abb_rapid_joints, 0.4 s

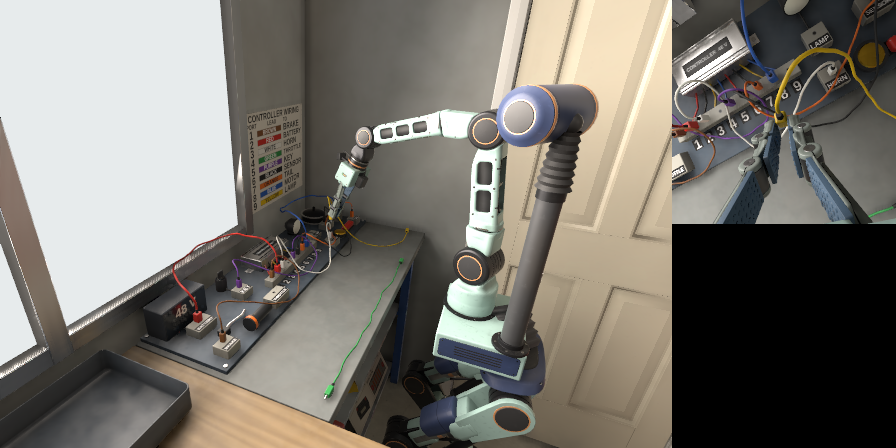R joints 23 0 9 107 6 52 -1, 503 -91 197, 37 -1 -93, -25 -96 -9, 12. Torso joints 230. Base. Camera 47 1017 678, 35 -85 -40, -92 -39 3
MoveAbsJ [23.1,0.1,9.5,106.7,6.0,51.9,-0.9], vmax, fine, tool0;
g_MoveTo 11.7;
Set_torso [230.3];
Set_base [0.0,0.0,0.0];

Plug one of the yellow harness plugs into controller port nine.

MoveAbsJ [26.7,8.4,9.1,113.9,20.2,26.4,-32.6], vmax, fine, tool0;
g_MoveTo 0.0;
Set_base [0.2,0.0,0.0];
